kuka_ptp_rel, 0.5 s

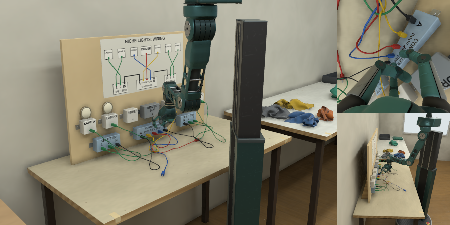R joints 69 13 87 -1 -102 -19, 269 -415 111, 39 -46 -79, 51 -61 61, 35, tips 0 29 107, 21 12 153, -21 12 152. Torso joints 839. Base. Camera 151 1479 735, 4 -96 -28, -100 -4 -1

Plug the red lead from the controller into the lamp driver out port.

PTP_REL {A1 2.91, A2 -5.67, A3 11.54, A4 1.12, A5 -4.64, A6 35.97}
GRIP(34.1)
